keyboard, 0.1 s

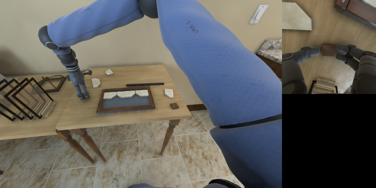R -368 472 510, 0 100 0, 41 0 -91, 46, tips 0 -37 159, 15 31 160, -15 31 160. Base. Head -6 43. Camera 483, 0 68 73, 100 0 0

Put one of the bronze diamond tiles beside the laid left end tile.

> f1 x7 thumb 0 1 0 index 0 -1 0 middle 0 -1 0
